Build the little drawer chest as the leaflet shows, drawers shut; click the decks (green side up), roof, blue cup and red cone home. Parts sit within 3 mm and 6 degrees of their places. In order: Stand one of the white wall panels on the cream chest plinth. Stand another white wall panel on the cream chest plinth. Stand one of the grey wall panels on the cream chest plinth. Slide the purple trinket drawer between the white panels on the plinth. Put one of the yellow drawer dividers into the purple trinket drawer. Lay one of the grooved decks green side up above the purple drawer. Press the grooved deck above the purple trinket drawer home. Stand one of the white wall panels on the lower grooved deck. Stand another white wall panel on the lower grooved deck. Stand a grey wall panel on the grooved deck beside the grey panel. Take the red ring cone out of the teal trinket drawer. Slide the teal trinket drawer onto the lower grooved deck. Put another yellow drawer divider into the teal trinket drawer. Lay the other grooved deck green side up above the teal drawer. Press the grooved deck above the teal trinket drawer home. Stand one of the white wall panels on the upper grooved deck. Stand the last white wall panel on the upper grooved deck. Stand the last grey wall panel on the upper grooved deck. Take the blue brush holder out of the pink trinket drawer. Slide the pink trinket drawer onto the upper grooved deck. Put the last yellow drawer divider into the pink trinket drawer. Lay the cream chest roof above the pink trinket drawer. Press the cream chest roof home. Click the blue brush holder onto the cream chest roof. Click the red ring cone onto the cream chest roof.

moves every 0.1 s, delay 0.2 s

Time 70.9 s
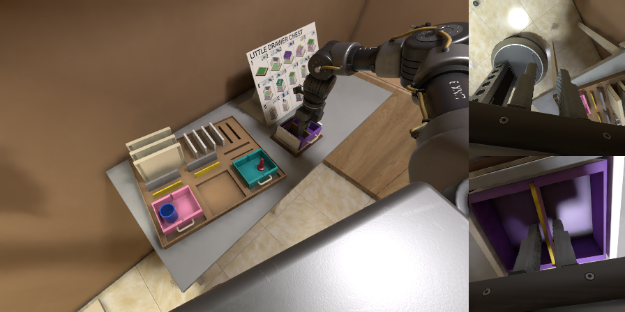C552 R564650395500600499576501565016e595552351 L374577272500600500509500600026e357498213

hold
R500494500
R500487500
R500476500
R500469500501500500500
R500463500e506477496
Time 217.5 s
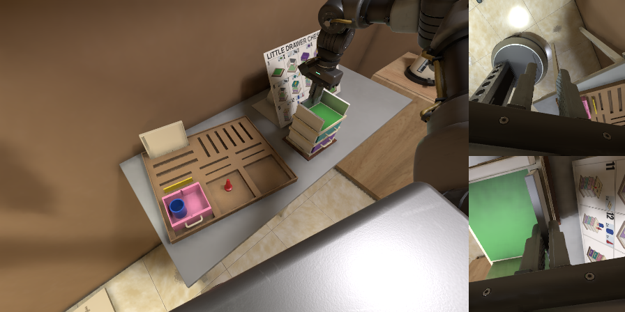C552 R568620405499600500440500580007e590531351 L374576272500600500509500600026e357498213

hold
hold
hold
hold
R500500500500500500512
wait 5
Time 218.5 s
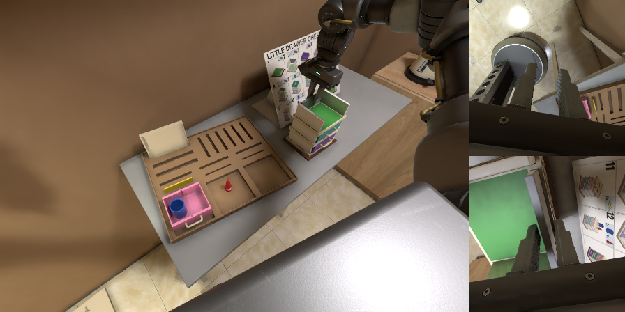C552 R568620405499600500440500580019e590531351 L374576272500600500509500600026e357498213

R500494500
R500487500
R500477500
R499472498500500500540
R492474493500500500540
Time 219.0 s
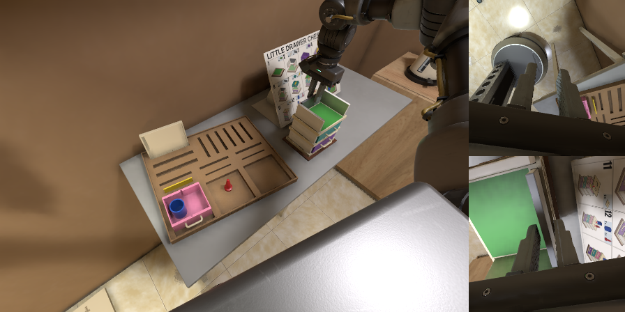C552 R568617405499600500440500580019e590530350 L374576272500600500509500600026e357498213

R483482486500501500540
R471491477500501500529
R463497470500501500500
R457500466499502500500e498495499
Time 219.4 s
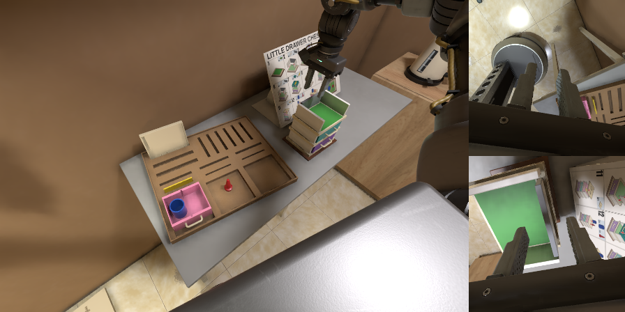C552 R562608400499600500441500581061e591525348 L374576272500600500509500600026e357498213

R454500464
R453499463500502500500
R452499462
R453500463500502500500
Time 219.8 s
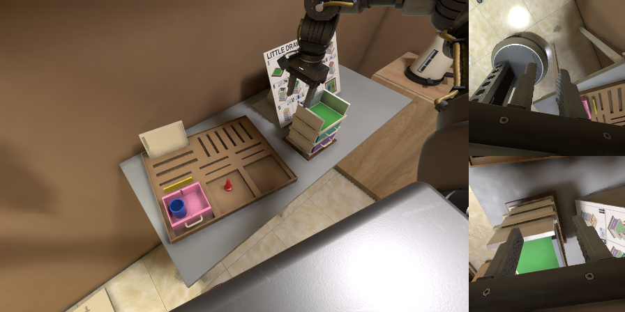C552 R547608389500600500442500582062e590523348 L374576272500600500509500600026e357498213

R453502463e475494507
R453504463499502501500e471494507
R452505463499502501500e465488506
R453507463e461491506
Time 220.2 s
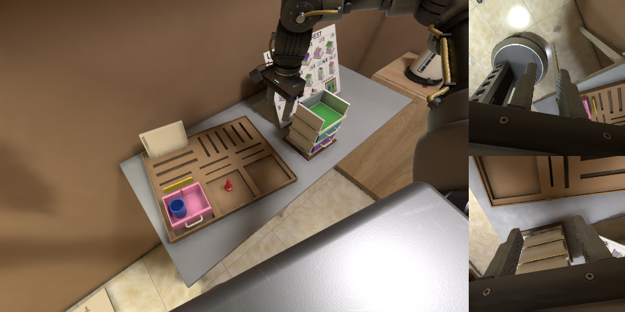C552 R526608372500600501445499583062e580521351 L374576272500600500509500600026e357498213

R454508464499502500500e458495506
R454511463e457503507
R454512463500502500500e453504506
R455514464e452506504
